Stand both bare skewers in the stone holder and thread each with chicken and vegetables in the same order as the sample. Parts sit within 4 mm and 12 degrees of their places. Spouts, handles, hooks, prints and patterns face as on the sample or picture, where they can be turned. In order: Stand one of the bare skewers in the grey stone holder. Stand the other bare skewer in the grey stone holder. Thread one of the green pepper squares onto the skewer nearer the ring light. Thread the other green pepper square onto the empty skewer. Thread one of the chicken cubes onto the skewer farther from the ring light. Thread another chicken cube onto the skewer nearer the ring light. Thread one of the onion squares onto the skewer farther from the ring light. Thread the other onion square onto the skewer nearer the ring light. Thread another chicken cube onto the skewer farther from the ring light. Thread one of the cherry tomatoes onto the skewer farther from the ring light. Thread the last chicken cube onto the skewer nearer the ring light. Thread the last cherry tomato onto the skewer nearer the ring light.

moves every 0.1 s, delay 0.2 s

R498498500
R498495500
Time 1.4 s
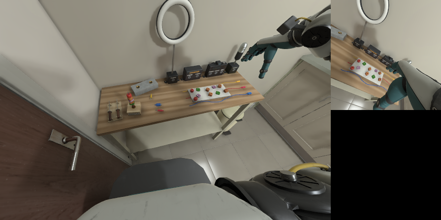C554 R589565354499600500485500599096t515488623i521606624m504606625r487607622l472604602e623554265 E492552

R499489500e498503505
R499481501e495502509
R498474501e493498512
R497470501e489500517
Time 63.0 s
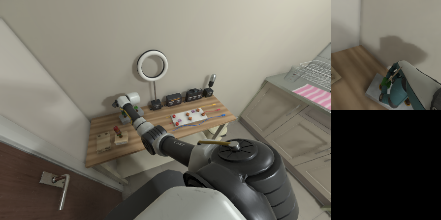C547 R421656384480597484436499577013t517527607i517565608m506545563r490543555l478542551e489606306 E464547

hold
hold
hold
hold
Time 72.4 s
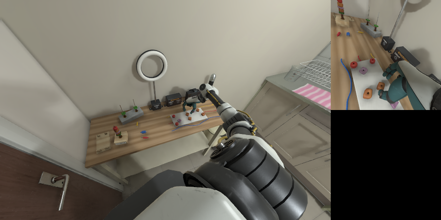C547 R543660395486597478416499554038t515520624i524574625m506573625r490540566l478539560e576597316 E464547

R500510498t500505500i500495500m500495500
R499506498t500504500i500495500m500495500
Rt500504500i500495500m500495500
Rt500499500i500495500m499500500
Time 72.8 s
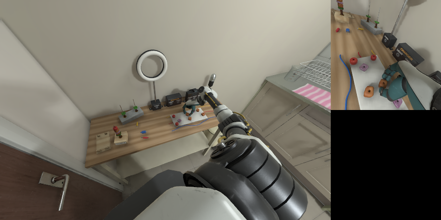C547 R543665395486597478416500554026t515527625i524567625m506567625r490540566l478539560e572599317 E464547

Rt500502500i500499500m500499500
Rt500509498i499498499m500497499r500500499l501500499
Rt501516496i499495498m500493498r500500497l501500497
Rt501513496m500494498
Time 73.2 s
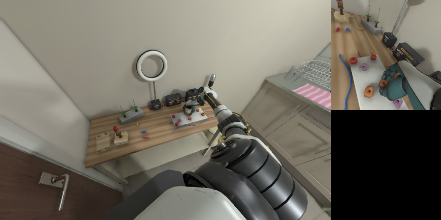C547 R543666395486597478416500554021t515528625i524563626m506565625r490540566l478539560e572599317 E464547

Rt501512496i499493498m500493497r500500497l501500497
R499497499r500500497l501500497
R499495499t501512497i499493498r500500497
R496490498t501513497r500500497l500500498
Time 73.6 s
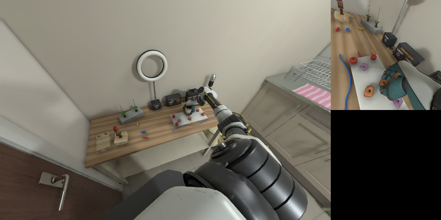C547 R543666395486597478416500554018t515530624i523563625m507564625r490540563l479539556e572599317 E464547

R492486497r500500497l500500498
R485482497t501514496i499493498m499493498l500500498
R477479497r500501498l500501498
R469477495499499500500
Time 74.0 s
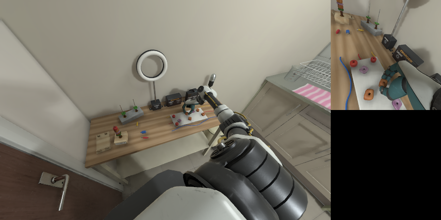C547 R542664394486597478416500554018t515530624i524563625m507563625r490540559l479539554e573599316 E464547

R461474494t501515496i499492498
R454474493m500492497r499501499l500501499
R448474492
R446475491499500500500t501516495r500501499l500501499
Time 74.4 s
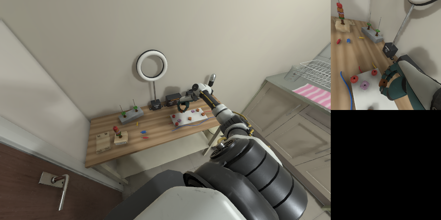C547 R528654393487596477415501553018t515531624i524563625m506563625r490540558l479540552e574600315 E464547

R445476491r500502499
R446476491
R446477491500500499500i499491497
R445477492
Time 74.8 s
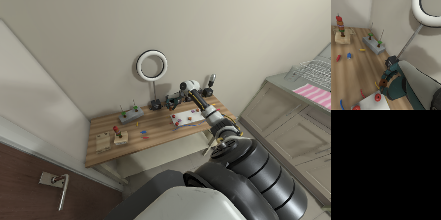C547 R507644390487596476415501553017t515531624i524563625m506563625r490542556l478542551e565605316 E464547

R444478492500500499500
R444479493
R444480494501500499500
R444480495
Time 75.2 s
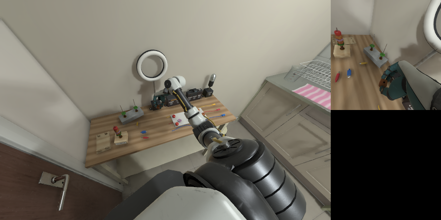C547 R484636386488596476415502553017t515531624i524562625m506563625r490543556l478542551e546612317 E464547

R444480495
R445481496
R445482497
R444484497
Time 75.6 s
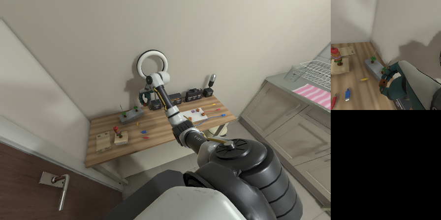C547 R465629385489597477415503553017t515531624i524562625m506563625r490543556l478542551e522611317 E464547

R445487498501500501500
R448491498
R454496498501500501500
R462499498501500501500
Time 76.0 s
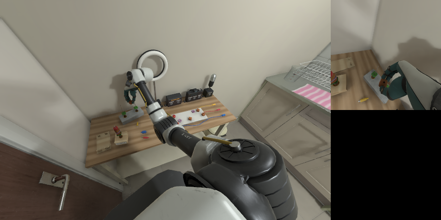C547 R442624384488597477415503553017t515531624i524562625m506563625r490543556l478542551e501604317 E464547

R470502498t502517494m500491496
R479503498501500501500
R487503498
R494501498
